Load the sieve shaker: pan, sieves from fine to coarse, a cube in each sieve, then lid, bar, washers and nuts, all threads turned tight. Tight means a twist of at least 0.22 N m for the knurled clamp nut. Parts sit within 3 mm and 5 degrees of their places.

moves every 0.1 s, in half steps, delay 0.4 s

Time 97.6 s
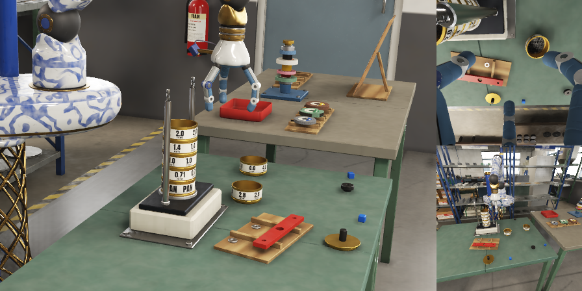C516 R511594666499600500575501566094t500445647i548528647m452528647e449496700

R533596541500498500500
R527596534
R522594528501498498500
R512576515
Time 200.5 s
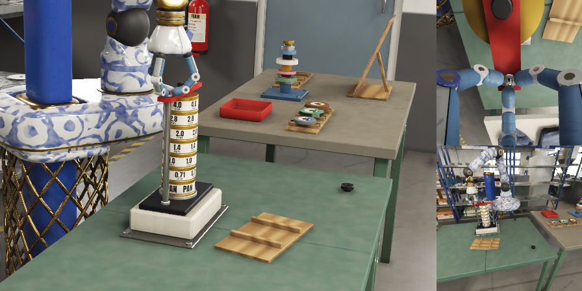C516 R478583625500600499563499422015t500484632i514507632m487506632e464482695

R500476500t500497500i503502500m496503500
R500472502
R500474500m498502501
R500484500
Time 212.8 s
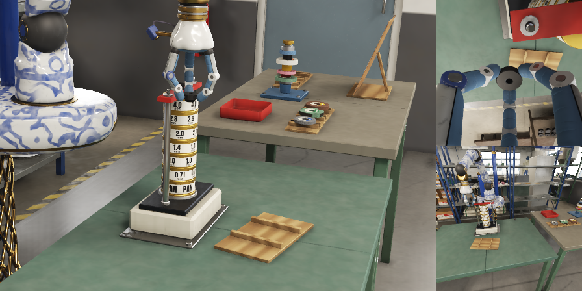C516 R489577615500600500577500564029t500478647i519511647m480512647e426484655

R473490525500438502500i488494495m512490494
R478502520500450502500
R487506514500470502500
hold
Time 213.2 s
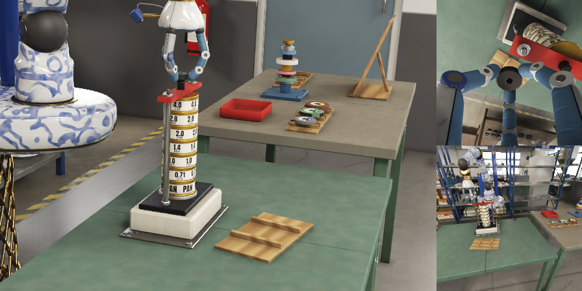C516 R483569621500600500537500593029t500478647i519511647m480512647e418480661

Rt499508497i493496497m509493496
hold
R500502498m510492495
R498514499m511492495
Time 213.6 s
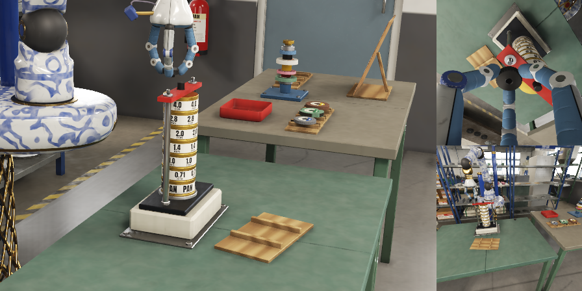C516 R479569625500600500502500600029t500478647i518511647m479512647e414478666

R498528499
R498530499
R498522499
R498510500
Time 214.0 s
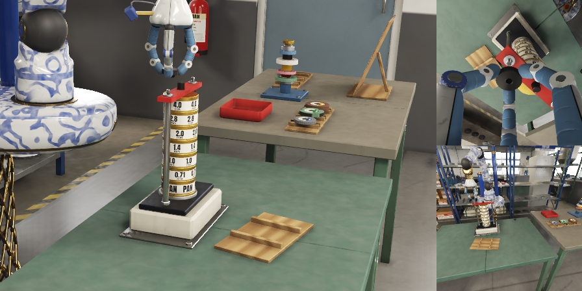C516 R479569625499600500501500600029t500478647i519511647m479512647e415478666

hold
hold
R500500500
R500504500
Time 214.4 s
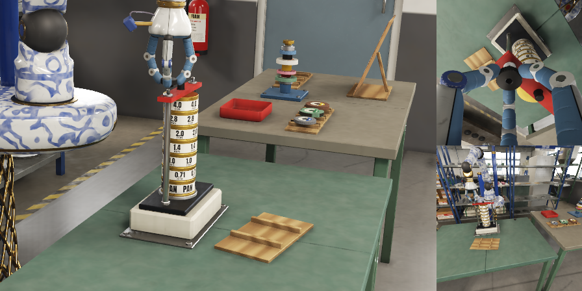C516 R478574625499600500502500600029t500478647i519511647m479512647e416479664

R500510500
R500512500
R500512500
R500510500
R500500500t499509496i492495496m512492494
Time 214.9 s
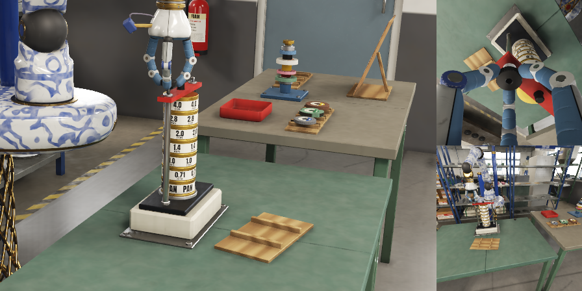C516 R478575625499600500502500600029t500478647i519511647m479512647e416479664

R500498500t499510496i491494496
Rt499510496
Rt499510496m511492495
hold
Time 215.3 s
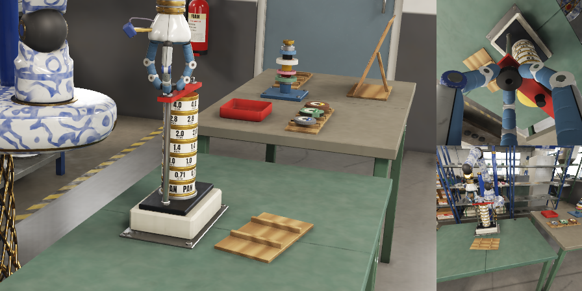C516 R478577625500600500502500600029t500478647i519511647m479512647e416479663

hold
R500500500500546500500
R500500500500594500500t499511496i489493495m514491494
R500500500500616500500t499512495i487493494m515489493
R502500500500616500500t499513495i485493493m516488492
R502500500498614500500t499513494
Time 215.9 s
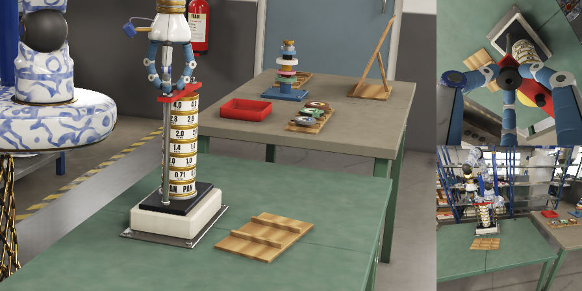C516 R478577625499600500505500600029t500478647i519511647m480512647e416479663

R502500500498614500500t499513494m515488492
R502500500500616500500t499513494m514488492
R502500500500618500500
R502500500498616500500
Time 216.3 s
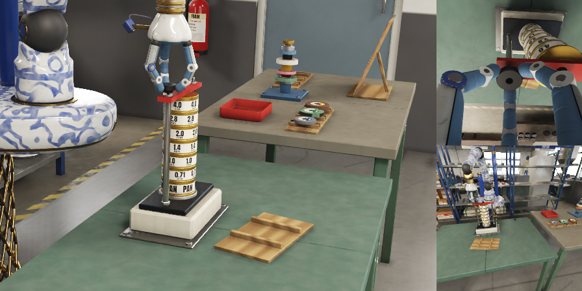C516 R478577625500600500577500564028t500478647i520510647m481512646e417479664

R502500500498616500500
R502500500500618500500
R502500500500618500500
R502500500498616500500
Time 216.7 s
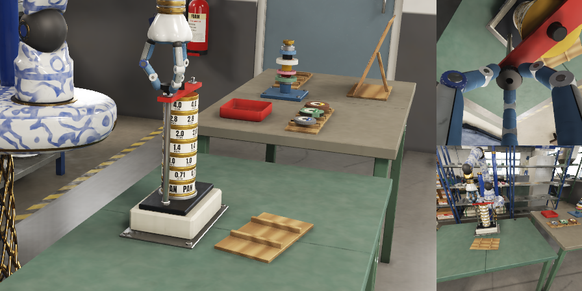C516 R478577625500600500600500496028t500478647i519510647m481512646e418479666

R500500500498616500500
R500500500498616500500
R500500500498616499500e498500500
R500500500498614499500
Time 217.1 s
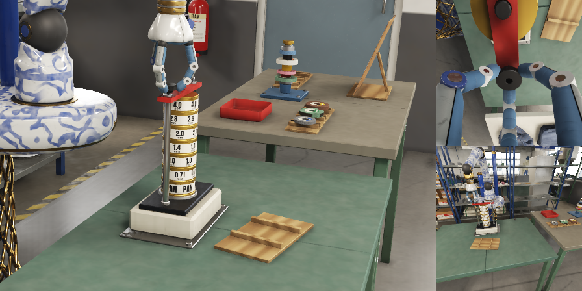C516 R479577625499600500554500416028t500478647i519510646m480512646e419479667

R500500500500616500500
R500500500500616500500
R500500502500616500500
R499500502498616500500
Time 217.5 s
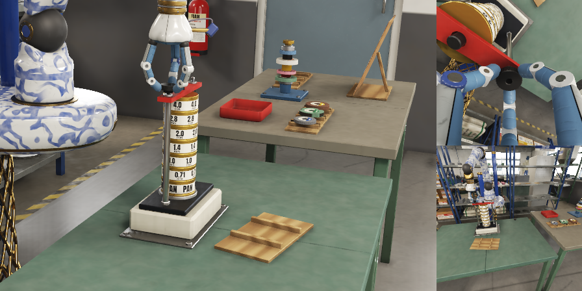C516 R479577625500600499473499404028t500478646i519511646m480512646e420479668

R500500502498616500500
R500500502498616500500
R500500502500608500500
R500500502500570500500
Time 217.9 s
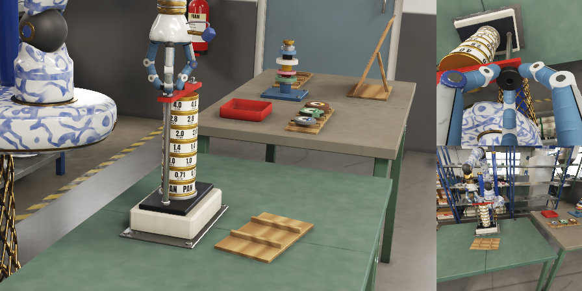C516 R479577625500600500410500456028t500479646i519511646m480512646e421479669

Rt499512495i485494493m514487492
hold
hold
Rt500506498i492497497m508493497
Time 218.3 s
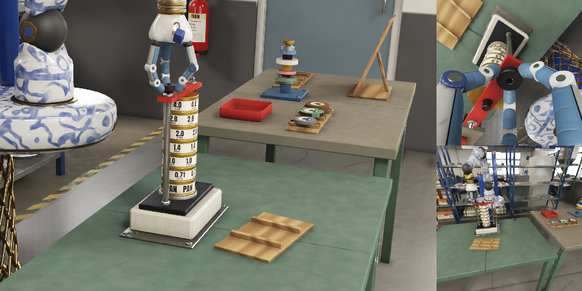C516 R479577625500600500406500533028t500479646i519511647m480512646e422479670

R501500504500496500500t500501500i500499500m501500500
R501500504500490500500t500499500i501500500m499501500
R500500502500478500500t500499500i501500500
R500500500500442500500t500498500i501501500m498501500
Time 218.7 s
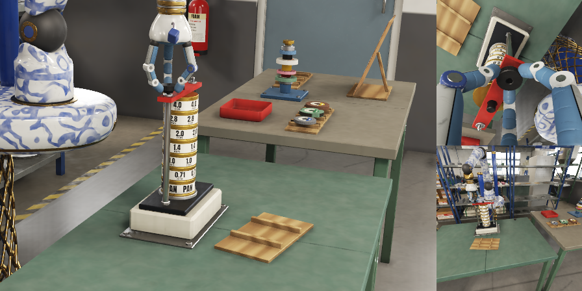C516 R479577625500600500407500538028t500479646i519511647m480512646e422479670

R500500500500404500500t500497500m497501500
R500500500502384500500t500498499i501501499m498501500
R500500500502380500500
R500500500502380500500
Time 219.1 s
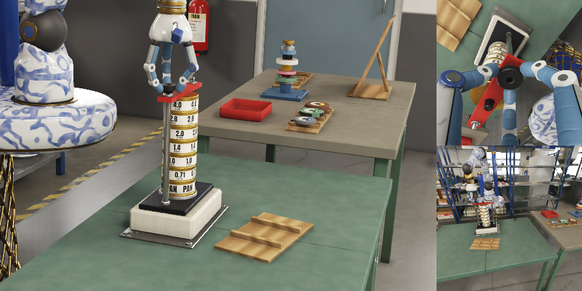C516 R479577625500600500403500526033t500476647i522512647m479513647e422479670

R500500500500380500500
R500500500500380500500t500499500
R500500500500380500500
R500500500502380500500t500499501
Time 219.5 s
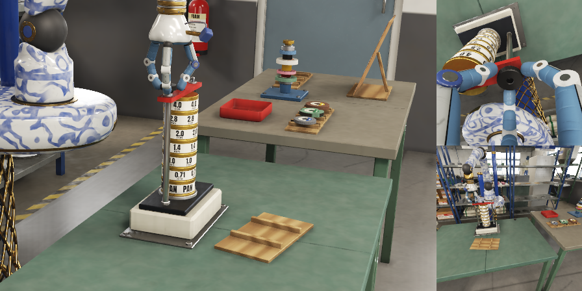C516 R479577625500600500416500446036t500474646i523513646m477514647e421479669

R500498500502380500500
R500498500500382500500e493500487
R500500500500382500500
R500500500500380500500
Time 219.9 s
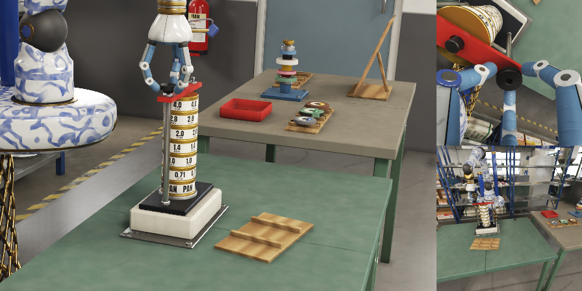C516 R479577625500600499487499401037t500473646i523513646m477514647e420479668

R500500500502380501500
R500500500502380501500
R500500500500380500500
R500500500500380500500
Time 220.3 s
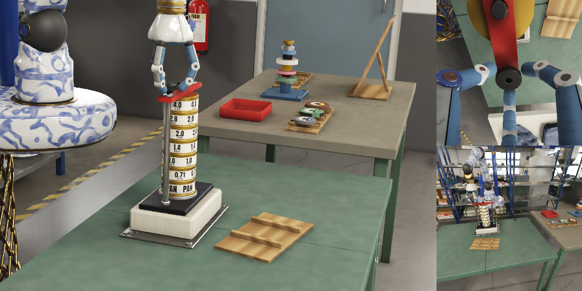C516 R479577625500600499559499419038t500473647i523513646m477514647e419479667

R500498500500382500500
R500500500502382500500
R500500500502380500500
R500500500500380500500
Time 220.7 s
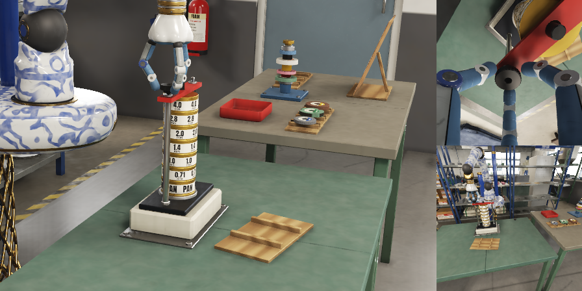C516 R479577625500600500600500505038t500473647i523513646m477514647e418479665

R500500500500380500500
R500500500500380500500
R500498500502380500500
R500498500502380500500
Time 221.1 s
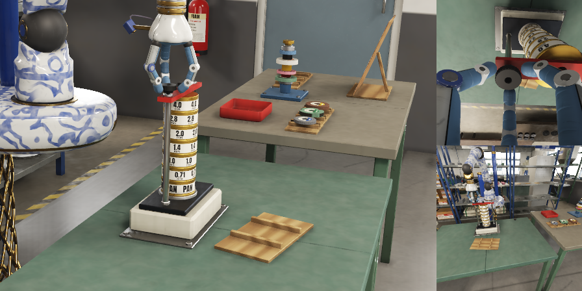C516 R479577625500600500561500579038t500473647i523513646m477514647e417479664

R500500500500388500500
R500500500500430498500
R500500500500474498500
hold
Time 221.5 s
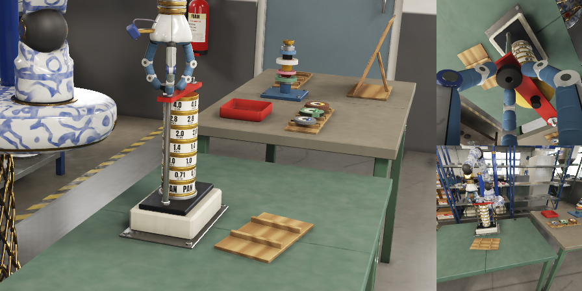C516 R479577625500600500478499598038t500473647i523513646m477514647e417479663

hold
R500498500500502500500t500504500i498499500m502498500
R500498500500504500500t500506500i496498500m504497500
R500500500500510500500t500506500m504497500
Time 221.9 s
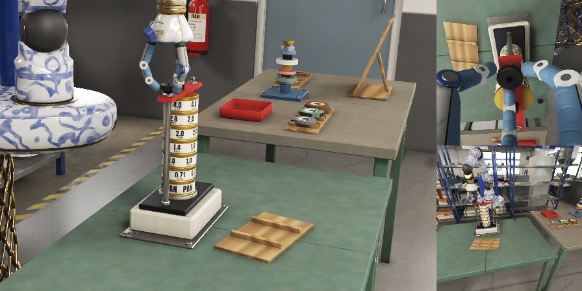C516 R479577625500600500439500580038t500473647i523513646m477514647e416479662

R500500500500520500500t500501500i500501500m504497500
R500500500500556502500m505497500
R500500500500596502500t500505498i495497498m504498498
R500500500500616500500t500511496i489493496m509494495
R498500500498618500500t500515494i484491493m513491492
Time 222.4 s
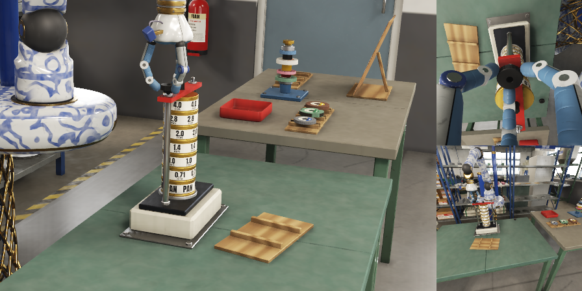C516 R479577625500600500442500582032t500477647i522512647m480512647e416479663

R498500500498620500500t500515494m513490493
R500500502500620500500
R500500502500620500500e500500500
R500500502500620500500t500514494
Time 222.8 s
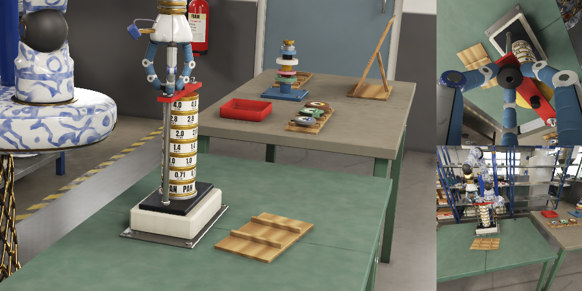C516 R479577625500600500498500600030t500477647i521512646m482512647e417479663

R500500502500620500500
R500500502500622500500
R500500502500620500500
R501500504500620500500
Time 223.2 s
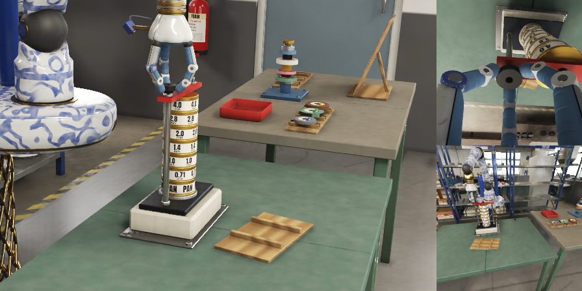C516 R479577625500600500567500574028t500478647i520512646m482511646e418479665

R501500504500618500500i487491494m513490493
R503500503500618500500
R502500501500618500500
R502500501498620500500
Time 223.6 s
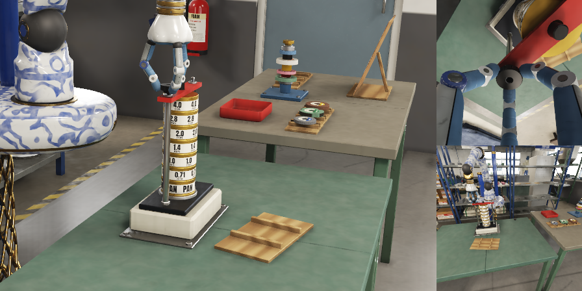C516 R478577625500600500599500485028t500478647i519512646m482511646e418479666

R502500501498620500500i489490494m514490492
R502500501500618500500
R502500501500620500500
R502500501498620500500
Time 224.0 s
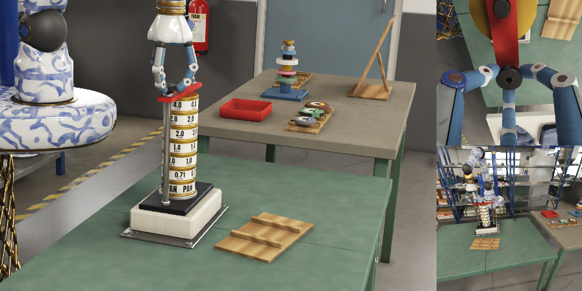C516 R478577625500600500553500415028t500478647i519512646m481510647e419479667

R502500501498620500500
R502500501498620499500e500500500
R502500500498618500500
R502500500500620500500
